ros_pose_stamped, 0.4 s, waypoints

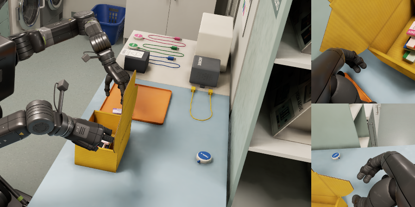R 630 -117 1105, -9 74 -67, 99 13 0, 30, tips 15 24 124, 23 69 125, 7 70 125, -10 40 66, -21 39 59. L 475 273 988, 3 -1 -100, -98 18 -3, 66, tips 15 -6 124, 24 -87 125, 7 -87 125, -10 -40 66, -21 -40 59. Base. Camera 1134 -1016 1853, -30 80 -52, 90 42 12
right_pose: {position: {x: 0.6304, y: -0.1175, z: 1.1046}, orientation: {x: -0.603, y: -0.687, z: -0.269, w: 0.304}}
right_gripper: {position: 0.0299}
right_thumb: {thumb_x: 0.0148, thumb_y: 0.0242, thumb_z: 0.1245}
right_index: {index_x: 0.0233, index_y: 0.0686, index_z: 0.1253}
right_middle: {middle_x: 0.0065, middle_y: 0.0696, middle_z: 0.1250}
right_ring: {ring_x: -0.0097, ring_y: 0.0399, ring_z: 0.0661}
right_little: {little_x: -0.0212, little_y: 0.0395, little_z: 0.0595}
left_pose: {position: {x: 0.4752, y: 0.2732, z: 0.9876}, orientation: {x: -0.639, y: 0.769, z: -0.011, w: 0.007}}
left_gripper: {position: 0.0662}
left_thumb: {thumb_x: 0.0150, thumb_y: -0.0058, thumb_z: 0.1244}
left_index: {index_x: 0.0237, index_y: -0.0871, index_z: 0.1252}
left_middle: {middle_x: 0.0065, middle_y: -0.0868, middle_z: 0.1250}
left_ring: {ring_x: -0.0099, ring_y: -0.0401, ring_z: 0.0662}
left_little: {little_x: -0.0212, little_y: -0.0396, little_z: 0.0588}
base: {forward: 0.0000, left: 0.0000, turn_left: 0.000}

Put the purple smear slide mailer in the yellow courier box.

right_pose: {position: {x: 0.6307, y: -0.1170, z: 1.1042}, orientation: {x: -0.603, y: -0.687, z: -0.269, w: 0.305}}
right_gripper: {position: 0.0298}
right_thumb: {thumb_x: 0.0148, thumb_y: 0.0244, thumb_z: 0.1248}
right_index: {index_x: 0.0233, index_y: 0.0688, index_z: 0.1254}
right_middle: {middle_x: 0.0068, middle_y: 0.0697, middle_z: 0.1251}
right_ring: {ring_x: -0.0097, ring_y: 0.0399, ring_z: 0.0662}
right_little: {little_x: -0.0208, little_y: 0.0395, little_z: 0.0587}
left_pose: {position: {x: 0.4699, y: 0.3329, z: 0.9549}, orientation: {x: -0.424, y: 0.906, z: -0.010, w: 0.003}}
left_gripper: {position: 0.0663}
left_thumb: {thumb_x: 0.0146, thumb_y: -0.0055, thumb_z: 0.1244}
left_index: {index_x: 0.0237, index_y: -0.0873, index_z: 0.1252}
left_middle: {middle_x: 0.0065, middle_y: -0.0870, middle_z: 0.1250}
left_ring: {ring_x: -0.0099, ring_y: -0.0401, ring_z: 0.0658}
left_little: {little_x: -0.0211, little_y: -0.0391, little_z: 0.0594}
base: {forward: 0.0000, left: 0.0001, turn_left: 0.000}
